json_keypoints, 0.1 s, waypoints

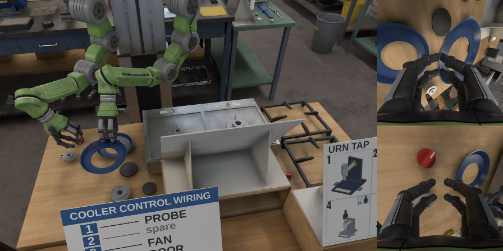R 401 -323 61, 1 43 -90, 0 90 43, 15, tips 18 -16 147, 18 15 146, -18 15 146, -18 -16 146. L 462 -175 102, 57 -11 -81, 80 -14 59, 0, tips 18 5 146, 18 -7 145, -18 -6 145, -18 5 145. Base. Camera 1299 19 880, -74 12 -66, 16 99 -1
{"right": {"points": [399.9, -374.8, 168.9, 400.7, -338.9, 53.0, 400.9, -307.4, 68.1], "thumb": [18.4, -15.7, 146.5], "index": [18.4, 15.3, 146.4], "middle": [-18.4, 15.3, 146.4], "ring": [-18.4, -15.6, 146.4]}, "left": {"points": [392.7, -161.7, 199.4, 469.7, -176.4, 108.0, 453.7, -173.6, 96.3], "thumb": [18.0, 4.8, 145.7], "index": [18.4, -6.6, 144.8], "middle": [-18.4, -6.3, 144.8], "ring": [-18.4, 5.3, 145.1]}, "base": [0.0, 0.0, 0.000]}

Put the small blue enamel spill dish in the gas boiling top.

{"right": {"points": [400.4, -342.7, 165.4, 401.7, -306.0, 49.8, 402.1, -274.3, 65.2], "thumb": [18.4, -15.6, 147.0], "index": [18.4, 15.8, 146.9], "middle": [-18.4, 15.8, 146.9], "ring": [-18.4, -16.1, 146.9]}, "left": {"points": [383.0, -142.3, 208.3, 460.5, -150.2, 116.5, 444.2, -148.5, 104.7], "thumb": [18.2, -22.2, 127.8], "index": [18.4, 29.9, 118.4], "middle": [-18.4, 30.0, 118.6], "ring": [-18.4, -29.9, 119.1]}, "base": [-0.1, -0.2, 0.000]}
